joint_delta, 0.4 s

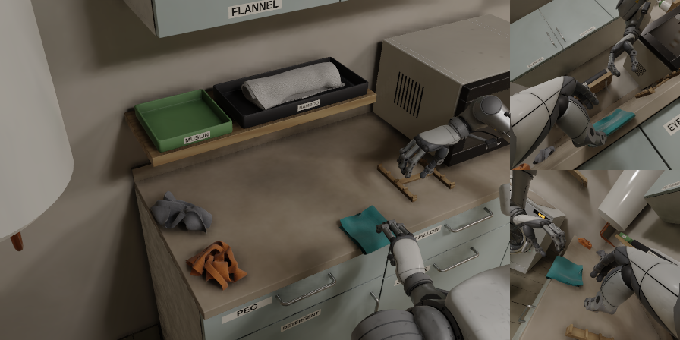R joints 56 44 -27 86 111 -80 -49, 672 -136 123, -2 36 -93, -5 93 36, 43, tips 14 21 135, 25 81 135, 7 81 136, -12 81 132. L joints 5 8 -56 115 -75 -63 68, 511 -1 43, 84 2 -54, -54 -1 -84, 58, tips 13 -14 134, 25 -88 135, 7 -88 136, -12 -89 131. Torso joints 663. Base. Camera -330 543 996, 78 -18 -61, -23 -97 -1

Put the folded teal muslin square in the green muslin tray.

R500499504492507494491501t500499500i500500500m500500500 L511482487407374448609501t500500500i500500500r500500500 B500500500
